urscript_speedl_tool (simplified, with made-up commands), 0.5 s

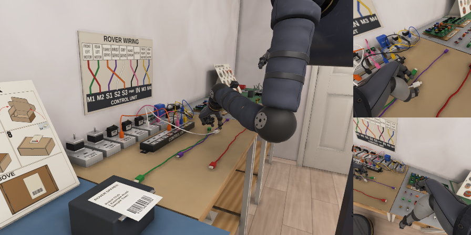R 492 45 1247, -19 94 -28, -84 0 55, 96, tips 15 -12 123, 21 106 124, 4 106 125, -13 107 122, -28 104 102. L 178 296 998, 37 89 28, 62 -1 -78, 16, tips 15 -25 124, 15 -69 125, 7 -43 74, -10 -40 66, -22 -39 59. Base. Camera 335, 0 25 97, 100 -2 0

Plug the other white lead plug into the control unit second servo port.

right: speedl(in_tool([0.000, 0.000, 0.000, 0.00, 0.00, 0.00]), a=5)
right: rq_move(0)
right: set_thumb([0.000, 0.000, 0.000])
right: set_index([0.000, 0.000, 0.000])
right: set_middle([0.000, 0.000, 0.000])
right: set_ring([0.000, 0.000, 0.000])
right: set_little([0.000, 0.000, 0.000])
left: speedl(in_tool([-0.021, -0.004, 0.045, 0.00, 0.51, 0.01]), a=5)
left: rq_move(213)
left: set_thumb([0.000, 0.000, 0.000])
left: set_index([0.000, 0.000, 0.000])
left: set_middle([0.000, 0.000, 0.000])
left: set_ring([0.000, 0.000, 0.000])
left: set_little([0.000, 0.000, 0.000])
set_base([0.000, 0.000, 0.000])
